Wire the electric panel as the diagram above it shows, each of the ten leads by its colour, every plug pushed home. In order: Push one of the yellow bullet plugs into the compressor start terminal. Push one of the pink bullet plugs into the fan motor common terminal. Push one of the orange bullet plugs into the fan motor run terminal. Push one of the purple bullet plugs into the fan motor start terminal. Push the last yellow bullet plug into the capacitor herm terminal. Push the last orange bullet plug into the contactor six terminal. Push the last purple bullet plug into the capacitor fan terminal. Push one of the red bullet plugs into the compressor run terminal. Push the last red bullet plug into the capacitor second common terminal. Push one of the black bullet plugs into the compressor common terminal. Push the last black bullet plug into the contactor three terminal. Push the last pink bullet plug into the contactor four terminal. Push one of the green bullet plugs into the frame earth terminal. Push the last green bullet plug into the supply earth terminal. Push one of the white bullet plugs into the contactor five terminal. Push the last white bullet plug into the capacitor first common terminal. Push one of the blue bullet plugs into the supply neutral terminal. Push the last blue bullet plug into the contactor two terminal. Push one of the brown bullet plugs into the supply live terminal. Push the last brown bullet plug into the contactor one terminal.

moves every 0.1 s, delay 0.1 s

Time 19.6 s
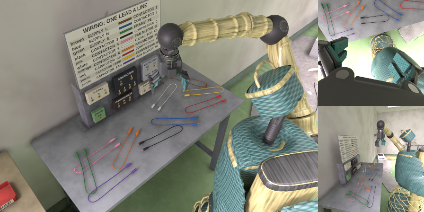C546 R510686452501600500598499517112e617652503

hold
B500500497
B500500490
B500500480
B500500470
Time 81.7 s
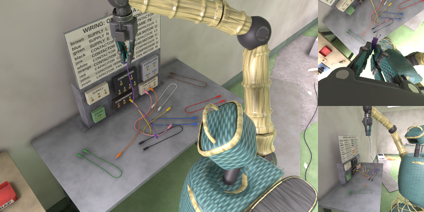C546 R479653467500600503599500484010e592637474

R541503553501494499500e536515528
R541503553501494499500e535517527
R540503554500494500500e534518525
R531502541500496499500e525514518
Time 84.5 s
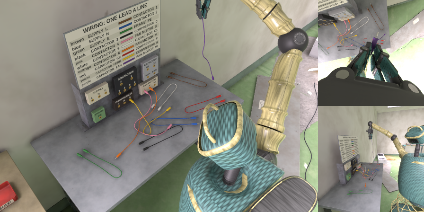C546 R556666565499600503597501523010e643668502

R532538543501493499500e518525513
R527544539501493500500e518526512
R517552529501493500500e519528512
R506558517501492500500e520529511
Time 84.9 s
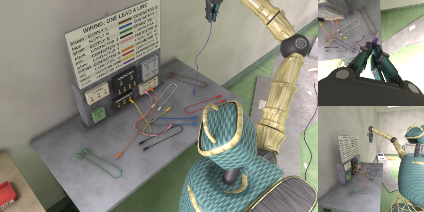C546 R570687584499600503594500534010e650680507

R491559502501492500500e517526509
R480556489500493500500e513522507
R472552479500494500500e509518507
R468548474500494500500e505515506
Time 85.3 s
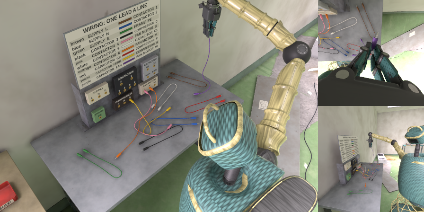C546 R564709582499600503590499543010e656689511

R467547473500494501500e501512506
R466547473499494501500e498511507
R466547473499494501500e494509508
R465548473500494501500e491507508
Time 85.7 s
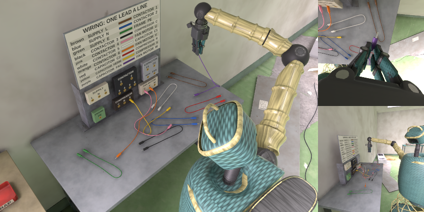C546 R550731571499600503586499551010e655694514

R465548472500494501500e488507509
R466547472500495500500e485506510
R466547473499495500500e482505511
R466548473499494501500e479505511
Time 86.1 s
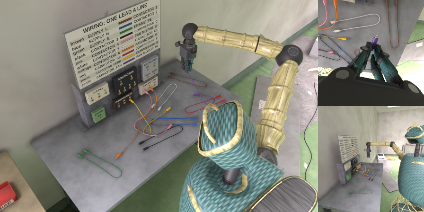C546 R536752560499600503581499558010e649696518

R466548473500494501500e477505511
R466547475500494501500e474506512
R465541486500495501500e468505513
R465535498500497501500e465505512
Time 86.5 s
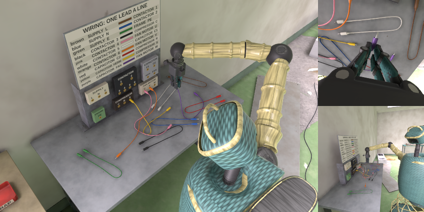C546 R521772549499600503576499566010e637698523

R470524509e468504510
R478514514e476504507
R488504511
hold
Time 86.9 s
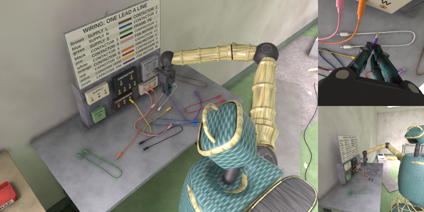C546 R510782553498600502574500567010e627700526

hold
hold
R499500500
hold
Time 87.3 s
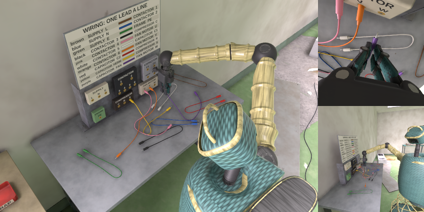C546 R510782554497600503574500567010e626700527

R495500503501499500500
R489501508501499501500
R487501510
R490501508
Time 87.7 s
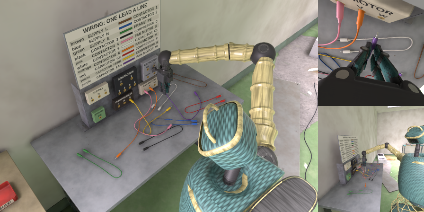C546 R507782556497600503574500567010e623699527

R493499506
R494499506
R494499506501500500500
R493500506e494503502
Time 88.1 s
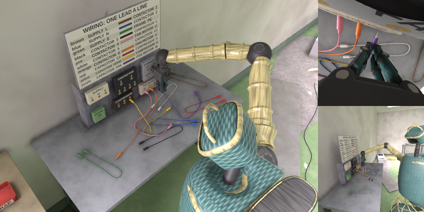C546 R504782560497600503574500567010e620699528

R494500504
hold
hold
hold
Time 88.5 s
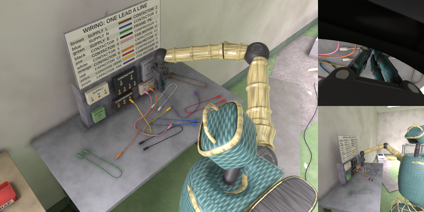C546 R502782561497600504574500568010e618700528

hold
hold
R499500501503500503500
R499500501506500506500
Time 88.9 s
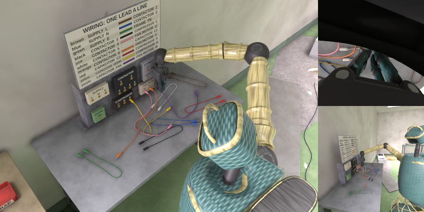C546 R502782561496600504574500568010e619700528

R498499502507500506500
R496498504506500505500
R493498507504500504500
R491498509
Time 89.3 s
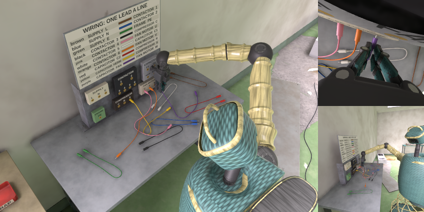C546 R502783561490599512574499568010e622700527

R492498508
hold
hold
R498499502
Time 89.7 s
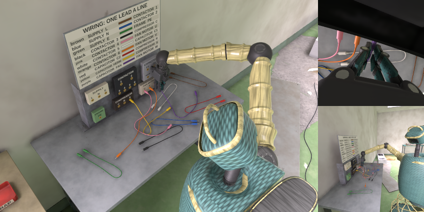C546 R501783562490599512573500568010e621700528

R500499500
R500499499
hold
R500499500
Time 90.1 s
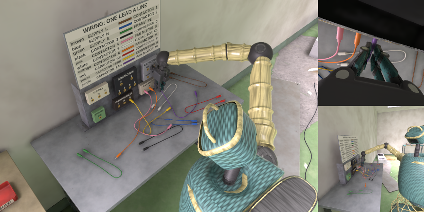C546 R501783562489598513574500568010e622699527

hold
R500499500500500500510
hold
hold
hold
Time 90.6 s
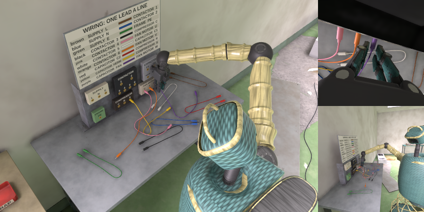C546 R501783562488598513574500568020e622699527

R501497499
R504488496e508499498
R509478490e514496496
R520478476500499500500e527494492
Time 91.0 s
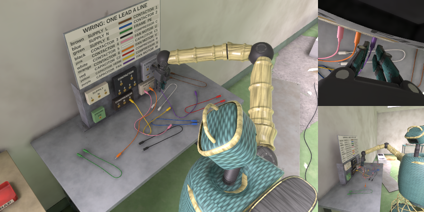C546 R502780561488598513574500568020e626699526

R529485463500494500527e537497490
R524492465499479499500e532505494
R510497474498463497500e516510500
R498503484498455496500e500511505
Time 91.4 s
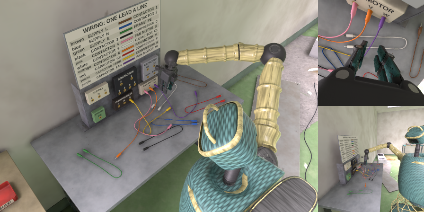C546 R512773548486599510557499582048e638700524

R492504490498453496500e491511507
R491503493499453496500e487508507
R490503493500453496500e484508507
R489503493501453496500e482506507
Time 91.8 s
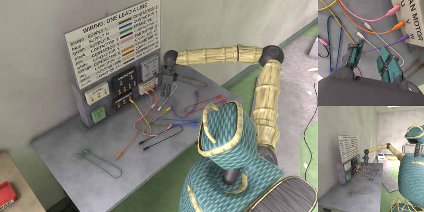C546 R509775544489599499491500600047e633704527

R489503493502453497500e482507507
R490504493502453497500e483505506
R490507493502456497500e483505505
R492514495502468499500
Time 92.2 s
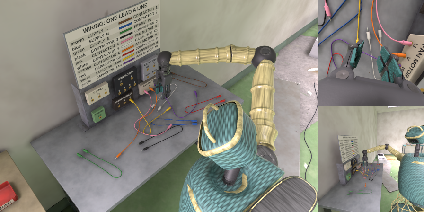C546 R504777540497600496423500564047e625706529

R495519497501481499500
R499513499501491500500
hold
R500500499
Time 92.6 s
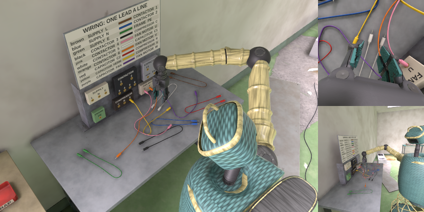C546 R503783540498600497413500549047e623708530

hold
R500502500500500500476
R501509499
R502517498500501500500
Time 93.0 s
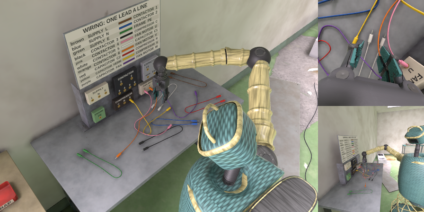C546 R503783540498600497413500549037e623708531

R503523499e501510503
R503524499e501512504
R501520498e500509503
R500514498e499506502
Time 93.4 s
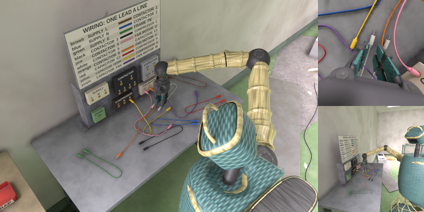C546 R504793539498600497413500550023e623712532

R500509499
R500505500
hold
hold
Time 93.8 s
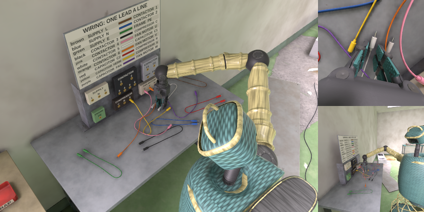C546 R504796539498600497413500550023e623713532

R499502500
R499502500500500500476
hold
hold
